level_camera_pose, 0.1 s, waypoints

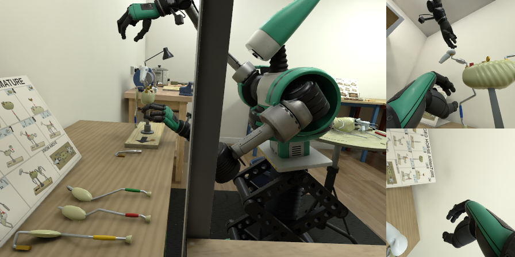R -227 -72 920, -47 73 50, -84 -19 -52, 30, tips 15 25 125, 24 69 125, 6 69 126, -10 40 66, -21 39 59. L -174 212 964, -100 7 5, 9 86 50, 21, tips 15 -29 124, 24 -65 126, 6 -64 125, -10 -40 66, -21 -39 60. Base. Camera 1190, 2 26 96, 100 -7 0
R443482480453573550416481448030t500500500i500500500m500500500r500500500l500500500 L456553491400507505509586550021t500500500i500500500m500500500r500500500l500500500 B500500500

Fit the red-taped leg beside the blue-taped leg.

Ri501499501m500499500r500500499 L459552488401509511513584552022r500500499
